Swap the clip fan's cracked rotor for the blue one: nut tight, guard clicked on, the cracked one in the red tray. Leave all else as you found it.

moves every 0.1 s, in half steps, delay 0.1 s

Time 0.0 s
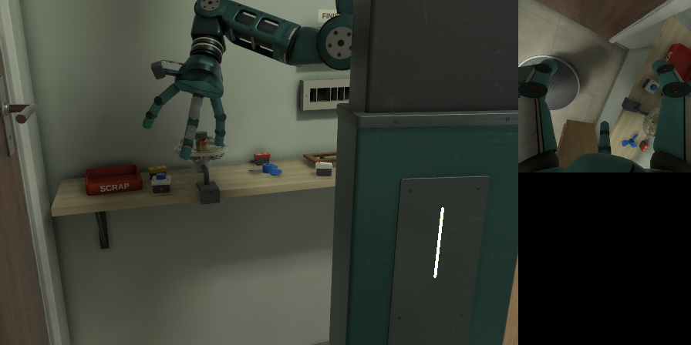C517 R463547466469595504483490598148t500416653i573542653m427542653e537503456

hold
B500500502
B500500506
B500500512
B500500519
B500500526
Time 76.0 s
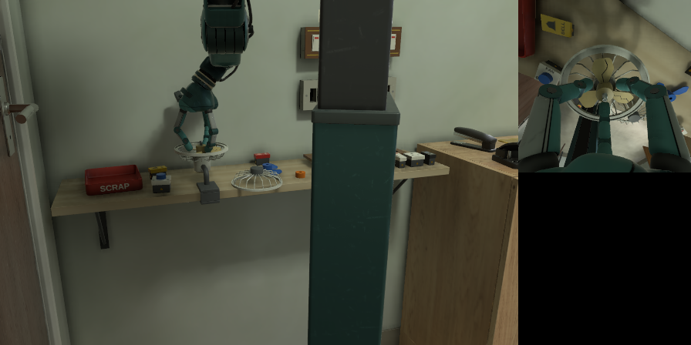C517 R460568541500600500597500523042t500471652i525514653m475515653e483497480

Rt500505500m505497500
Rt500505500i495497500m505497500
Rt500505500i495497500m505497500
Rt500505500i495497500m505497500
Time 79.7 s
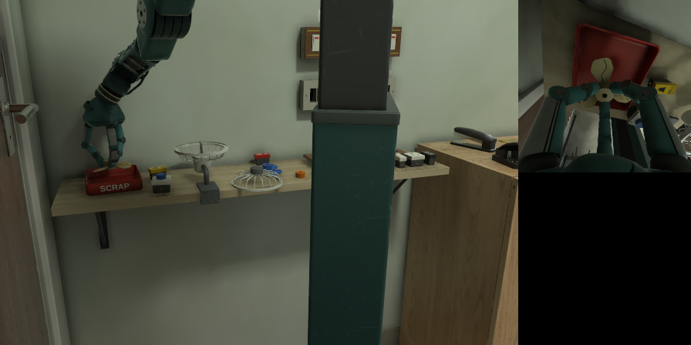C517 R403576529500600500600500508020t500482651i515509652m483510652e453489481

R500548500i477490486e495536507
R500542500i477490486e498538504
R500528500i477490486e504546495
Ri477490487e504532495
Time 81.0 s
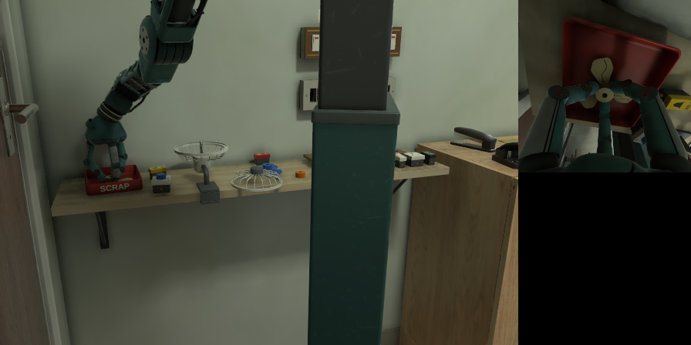C517 R403586529500600500600500508024t500480652i517510652m481511653e454501480

Rt500498500i502501500m498501500
Rt500493500i507504500m494504500
Rt500491500i509505500m492504499
Ri507504500m494503499
Rt500496501m497502500
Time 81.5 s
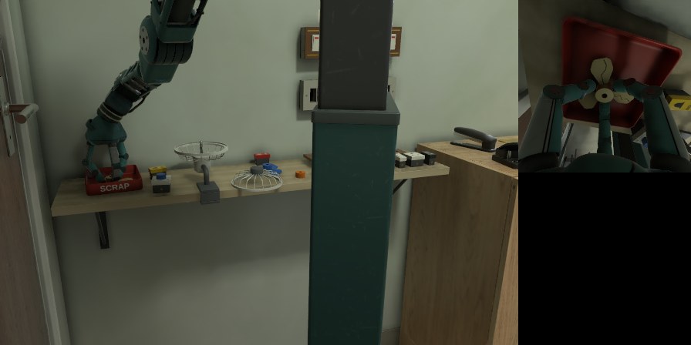C517 R403586529500600500600500508037t500474652i522513652m477514653e454501480

R498492499
R497472501
R507454503502502501500
R530444506507508503500
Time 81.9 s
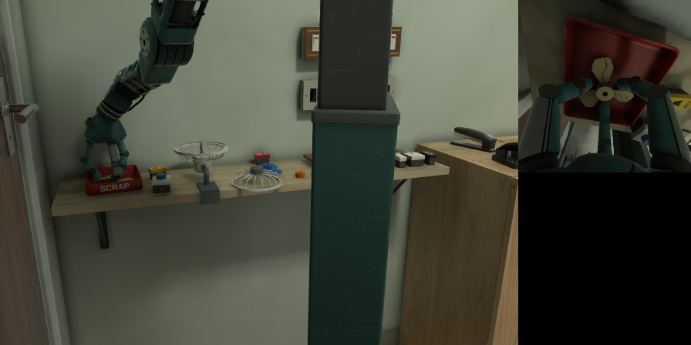C517 R403584529500600500600500508045t500470653i526515652m473515652e454503479

R553446507513512505500
R575446511521518506500
R593446514525522508500
R602446516527526509500
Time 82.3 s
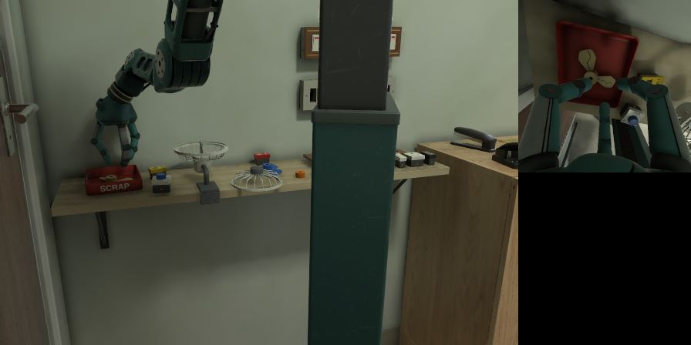C517 R412572531497599510600503500045t500470653i526515652m473515652e465513469

R603446518529526509500
R605446519530526510500
R606448520530528510500
R606454520531528508500
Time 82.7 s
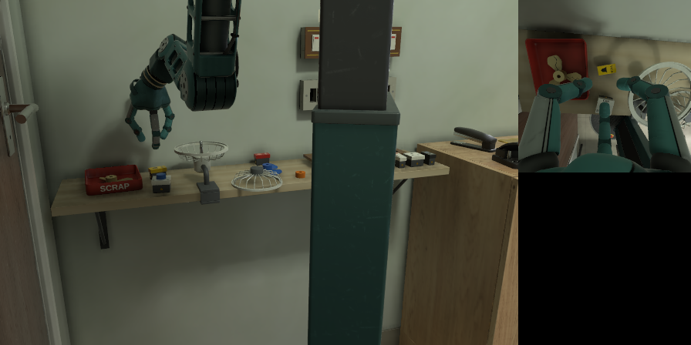C517 R434560536493595531598513483045t500470653i526515652m473515652e478521454

R608462520531528508500
R613482520530528510500
R615504521530528510500
R613524520531528508500
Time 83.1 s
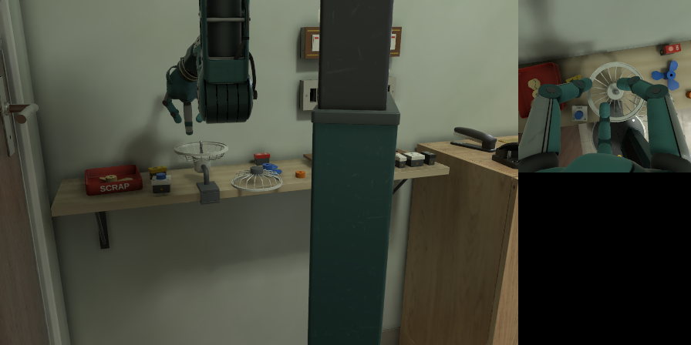C517 R453552540494587550592524470045t500470653i526515652m473515652e485525442

R610534521529526508500
R610540521529526508500
R608540520530526510500
R606540520529526509500
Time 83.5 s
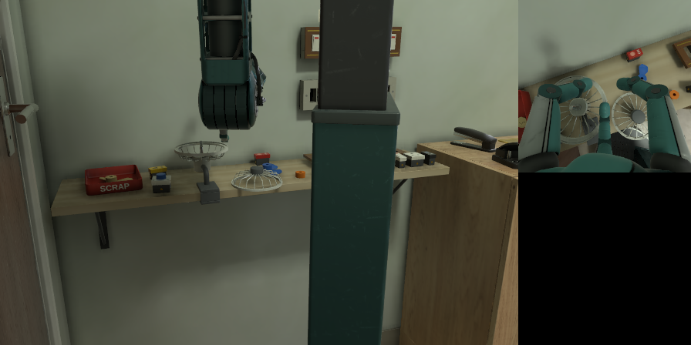C517 R480558545500572570582540458045t500470653i526515652m473515652e487525433

R604538521529526508500
R586530518524522505500
R562520512517516505500
R534508507510508502500
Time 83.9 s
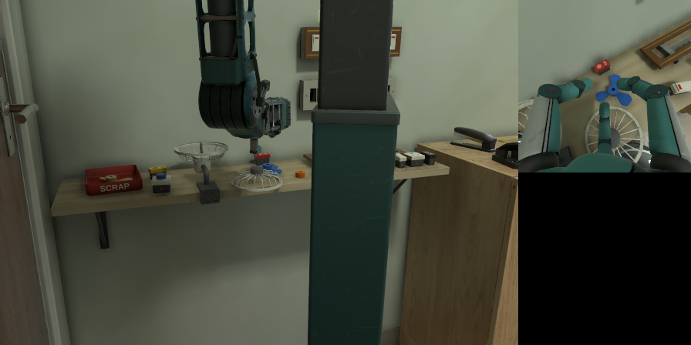C517 R500565549508559581571553454045t500470653i526515652m473515652e488525434

R512502503
hold
hold
hold
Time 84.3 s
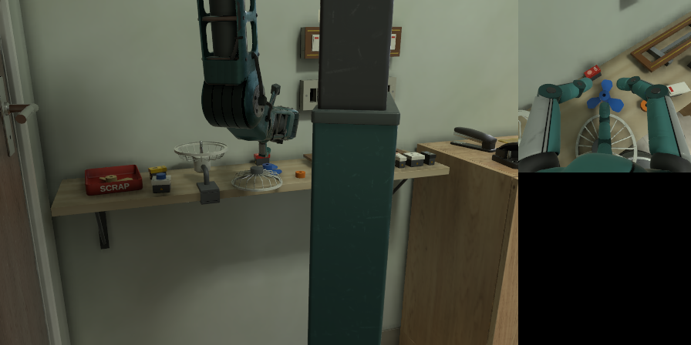C517 R506567551511554584568557454045t500470653i526515652m473515652e489525436

hold
R498506506488502502500
R496510509474504505500
R496516516460504508500
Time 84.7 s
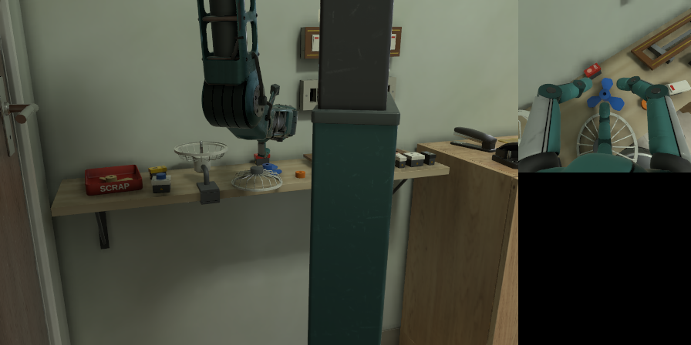C517 R506567551512558580567555450045t500470653i526515652m473515652e489525436

R496520520451506510500
R497524523445508512500
R498526521443508513500
R499528519441508513500
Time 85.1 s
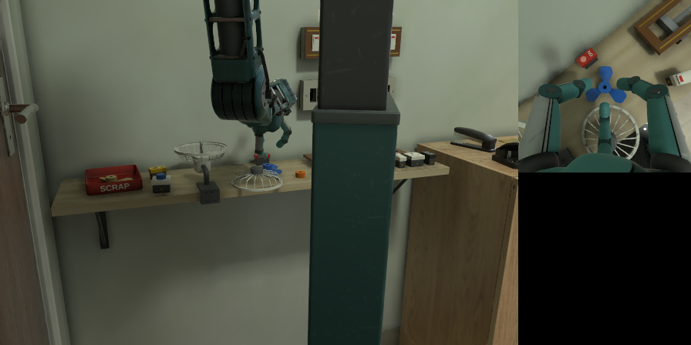C517 R505573555509583555562538431045t500470653i526515652m473515652e491524446

R496528520441508513500
R496526520443508511500
R497524518448506511500
R498526514462504508500
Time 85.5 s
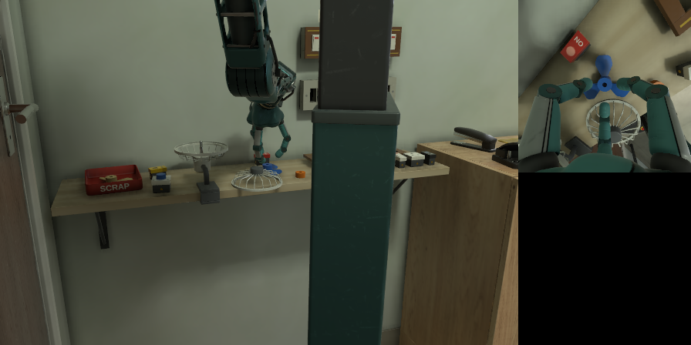C517 R504579558503599516555511418045t500470653i526515652m473515652e496516468

R499528508476504505500
R499530502488502502500
R498526499
R499518497500500500500
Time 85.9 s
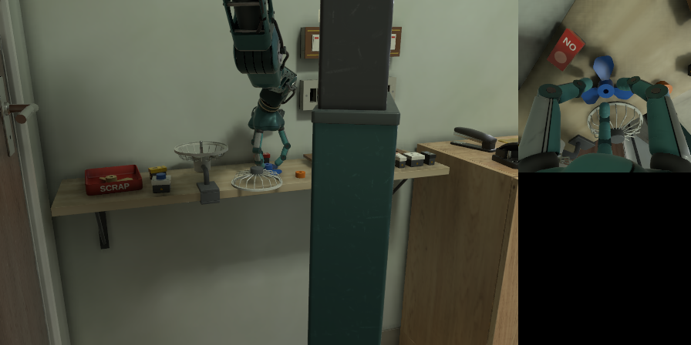C517 R504585559500600500554500416045t500470653i526515652m473515652e499507483

hold
hold
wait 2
Rt500506500i496498500m504498500
hold
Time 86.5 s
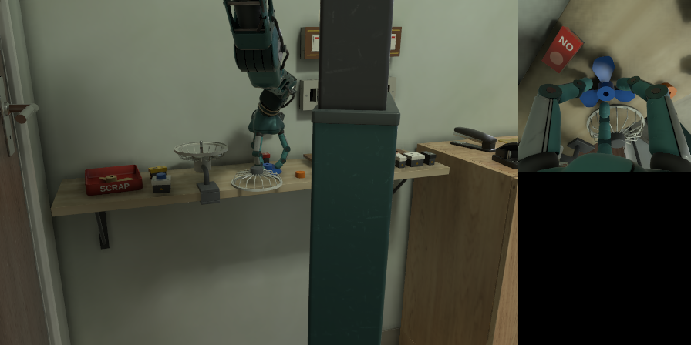C517 R504587559500600500553500415045t500470653i526515652m473515652e499506484

Rt500506500i496498500m504497500
Rt500506500i496498500m504497500
Rt500505500i496498500m504497500
Rt500506500i496498500m504497500
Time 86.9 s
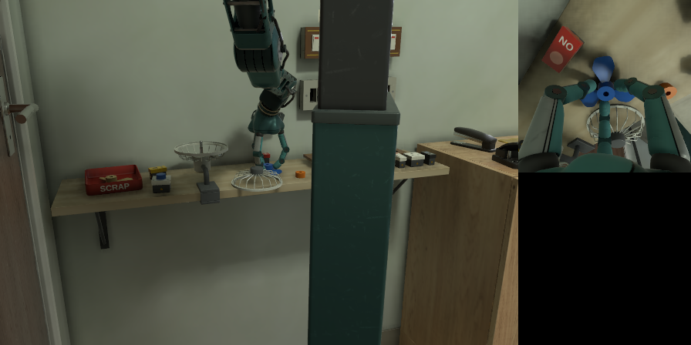C517 R504587559500600500553500415033t500477653i522513652m478513653e499506484

Rt500506500i496498500m504497500
Rt500506500i496498500m504497500
Rt500501500i499500500m501499500
Rt500510494i487493493m513493493
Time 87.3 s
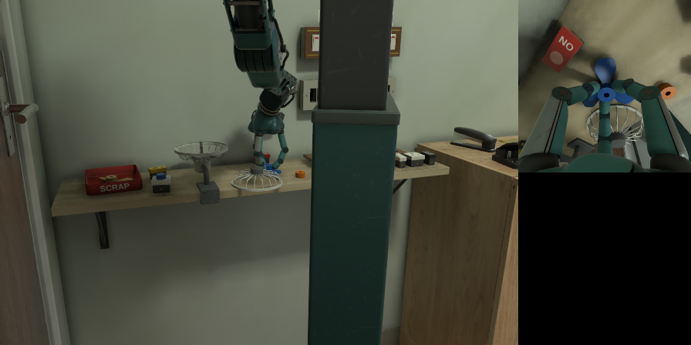C517 R504586559500600500553500415024t500483654i519511653m482511653e499506484

Rt500520488i475486484m525486484
Rt500527483i468482476m532482476
R500488500t500525485i469482478m531482477
R500468500
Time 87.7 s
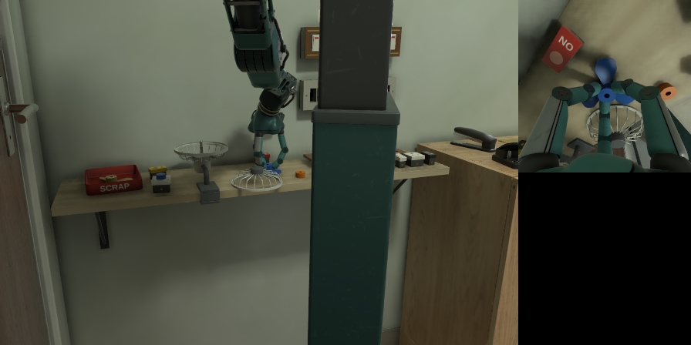C517 R504587559500600500553500415020t500485652i517510651m483510652e499506484

R493448497
R481434492500498500500
R467422486500496500500
R452414480498494499500
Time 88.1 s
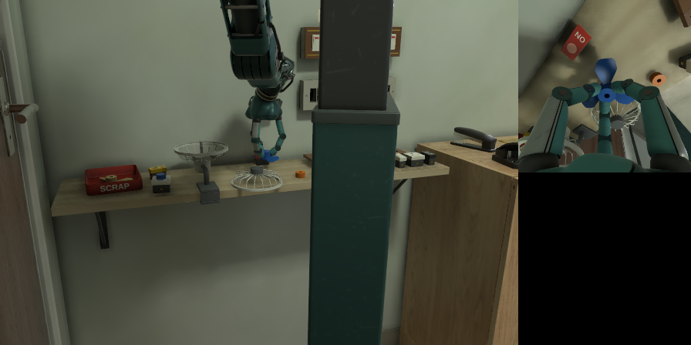C517 R501575558500600501554500416020t500485652i517510651m483510652e497509479

R436418472498494499500
R419432467499494502500
R406454461499494502500
R398474458498494499500
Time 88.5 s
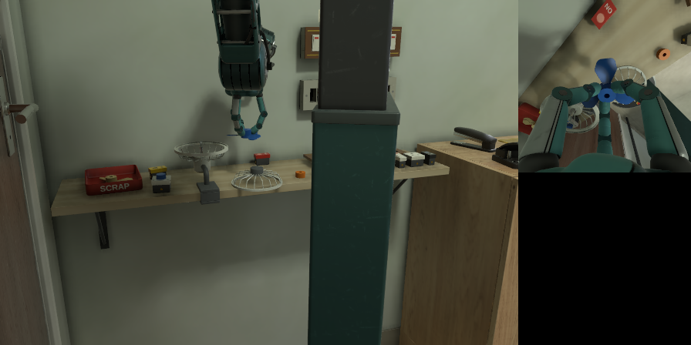C517 R487559552500600501558500418020t500485652i517510651m483510652e491514473

R396486458498494499500
R398492458499494502500
R417498466499494502500
R447510476
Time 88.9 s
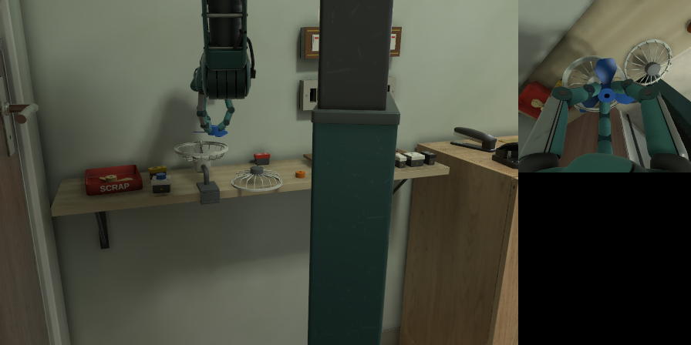C517 R465556543500600500561500421020t500485652i517510651m483510652e483517467

R474512489
R491508496
hold
hold
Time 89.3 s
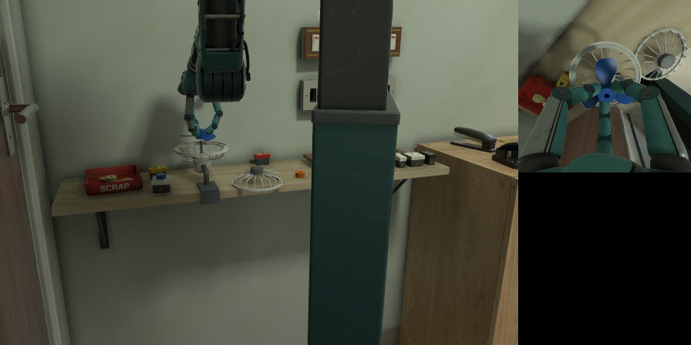C517 R460558541500600500562500422020t500485652i517510651m483510652e481518464

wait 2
R499508502
R498516504
R498520504
R500520500
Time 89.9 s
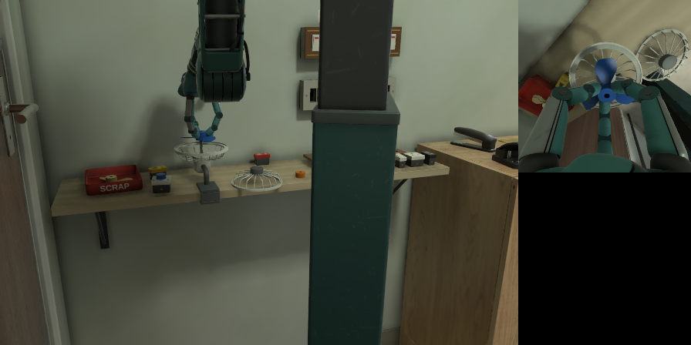C517 R460559541500600500562500422020t500485652i517510651m483510652e481518464

R500522500
R500522500
R500514500t500524486i469483478m531483477
Ri469483478m532483477
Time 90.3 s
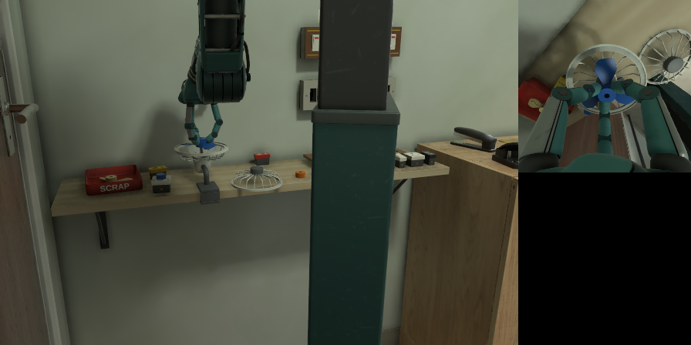C517 R460564541500600499562499422020t500485652i517510651m483510652e481518464

Ri469483478m531483477
Ri469483478m531484477
Ri469483478m531484477
Ri469483478m531484478
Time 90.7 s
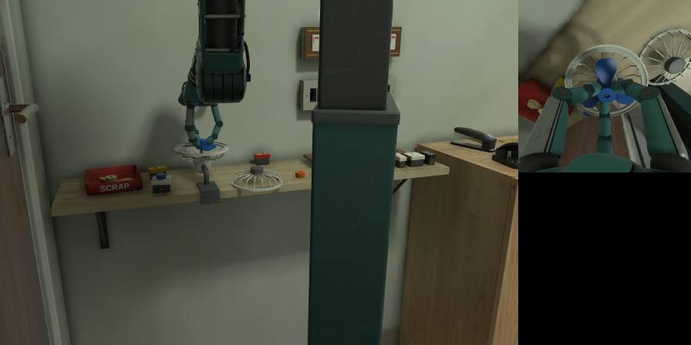C517 R460565541500600500562500422020t500485652i517510651m483510651e481519463

Ri469483478m531484478
Ri469483478m531484478
R500502500i469483478m531484478
R500508500i469483478m531484478
R500516500i469484478m531484478
R500518500i469484478m531484478
R500514500i469484478m532484478
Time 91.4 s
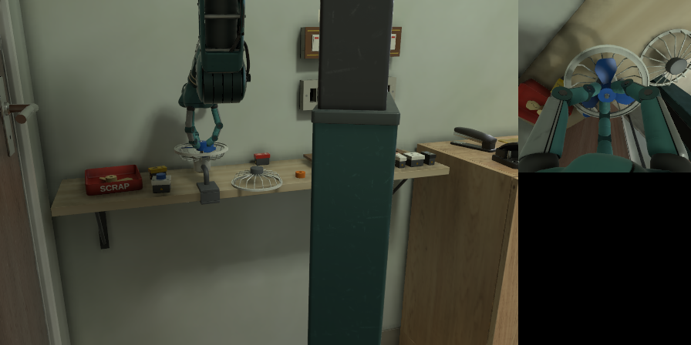C517 R460566541500600500562500422020t500485652i517510651m483510651e481519463

Ri469484478m532484478
R500502500i469484478m532484478
Ri469484478m532484478
Ri469484478m532484478
Ri468484478m532484478
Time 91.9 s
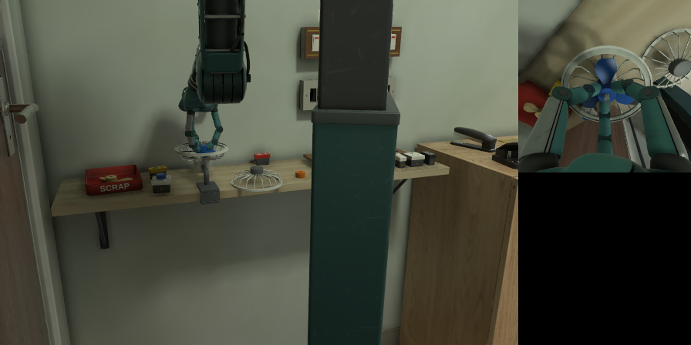C517 R460568541500600500562500422020t500485652i517510651m483510651e481519463

Ri468484478m532484478
Ri468484478m532484478
Ri468484478m532484478
Rt500518490i475487485m525488485
Rt500506497i491495496m509496496
Rt500499500i501500500m499500500
Rt500499500
Rt500499500i501501500m499501500
Rt500498500i501501500m499501500
Rt500493500i505503500m496503500
Rt500488500i509505500m491505500
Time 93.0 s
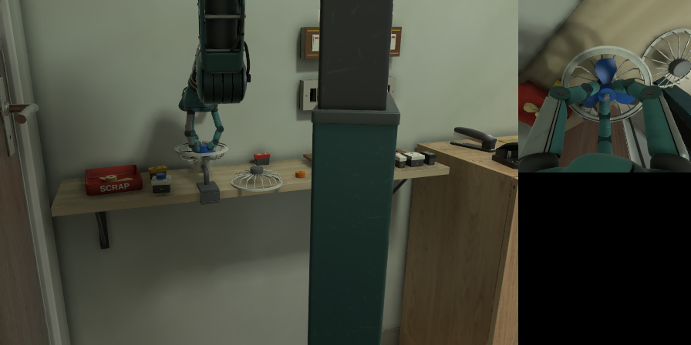C517 R460568541500600500562500422026t500482652i520511652m481511652e481519463

Ri507504500m493504500
Ri503502500m496502500
R500496500
R503476499
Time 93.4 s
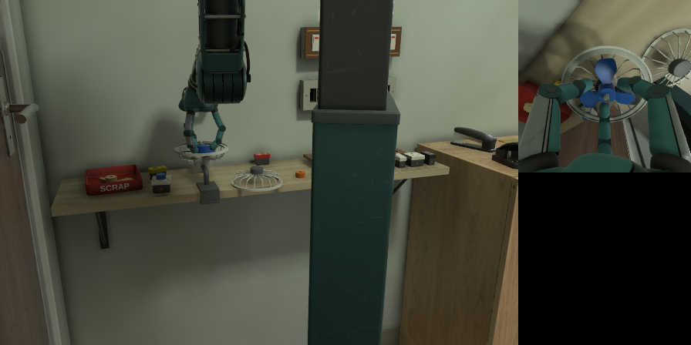C517 R460568541500600500562500422045t500470652i527515652m474515652e481519463

R509456499504500500500
R542456498519502495500
R578470493532506491500
R606488489541508489500
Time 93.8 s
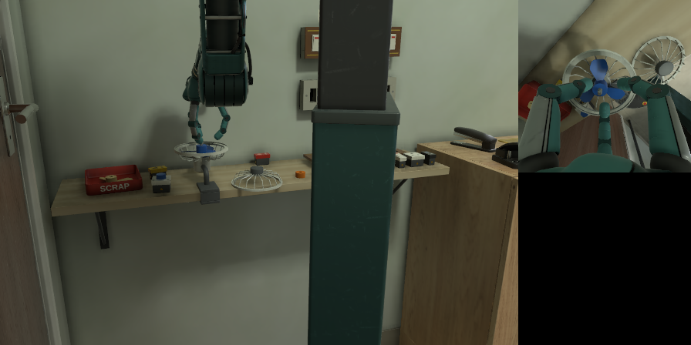C517 R466561541502600509561506421045t500470652i527515652m474515652e482520461

R617504489548508487500
R619520490551508486500
R615530493548508487500
R608532494546508488500
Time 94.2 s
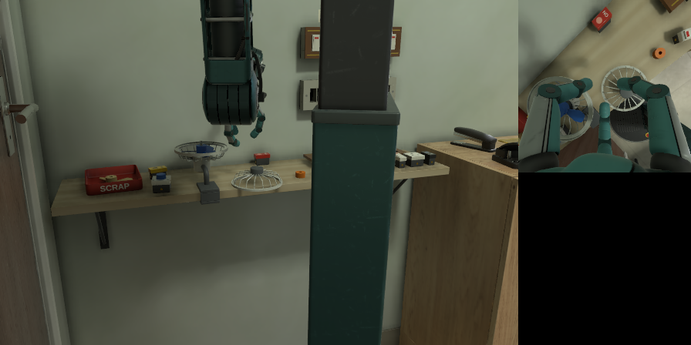C517 R487561540510592537559525423045t500470652i527515652m474515652e487525441

R602530494542506487500
R595530494540506486500
R593528495539506488500
R588526495539508490500
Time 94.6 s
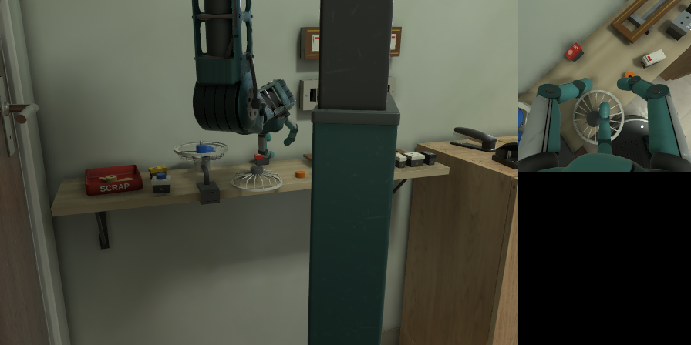C517 R511568540520573565558545432045t500470652i527515652m474515652e486525429

R574520498532506491500
R556514499525506493500
R530504501515502495500
R511500500
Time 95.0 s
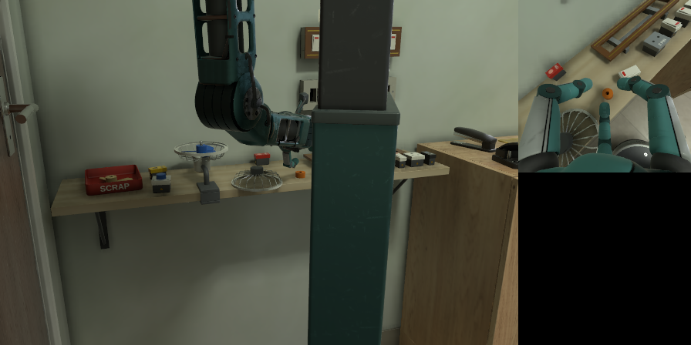C517 R526572539526557578557556440045t500470652i527515652m474515652e487525432

R500498500501500498500
hold
hold
hold
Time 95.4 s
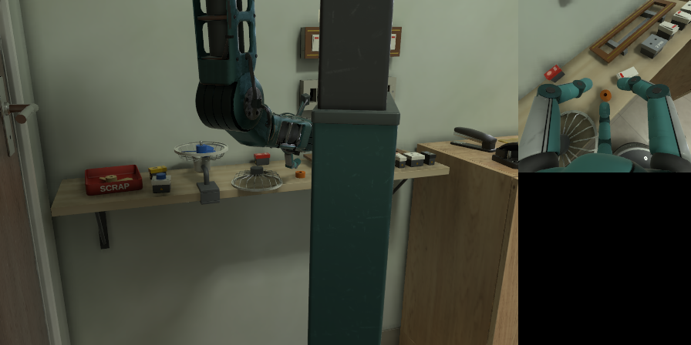C517 R526572539527556579558556441045t500470652i527515652m474515652e487525432

R499500502497500501500
R500504506487502505500
R500508511473506513500
R499512513462508519500
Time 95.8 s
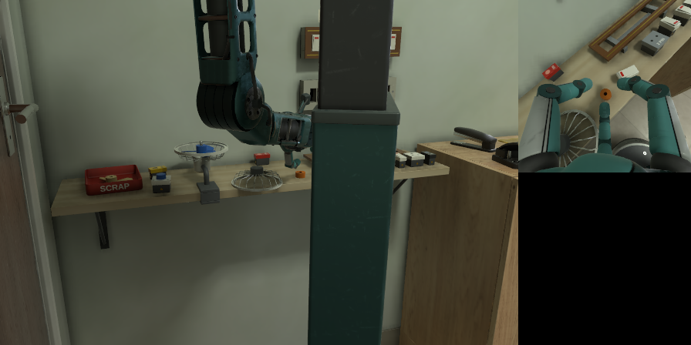C517 R526572540526559576557555438045t500470652i527515652m474515652e488525432

R500514515455510520500
R501518518450512523500
R502520520444514527500
R503522519439516529500
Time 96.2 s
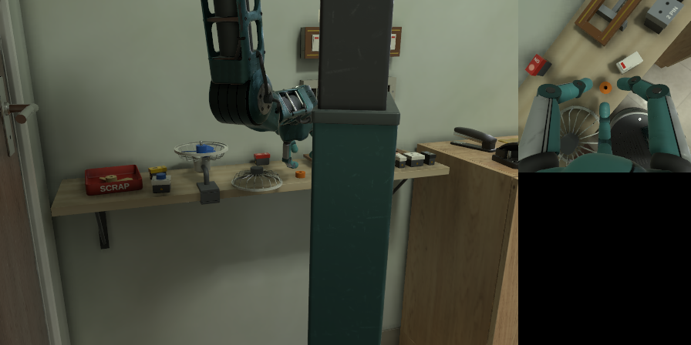C517 R526577543519585548543537418045t500470652i527515652m474515652e492525440

R503524519439516529500
R504526517446514526500
R501526513458510519500
R500528506473506513500
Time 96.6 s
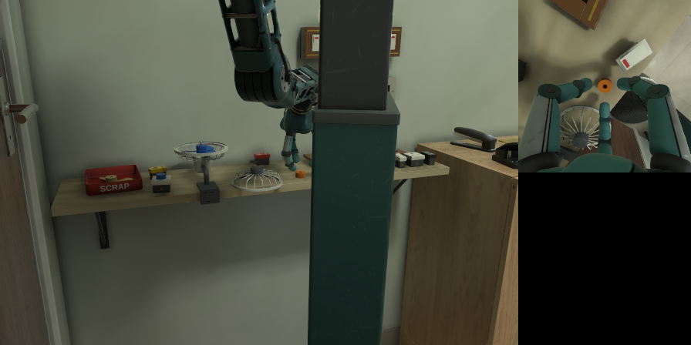C517 R526582546504600509530507405045t500470652i527515652m474515652e501518462

R499530502489502506500
R501524498
R500512500
hold
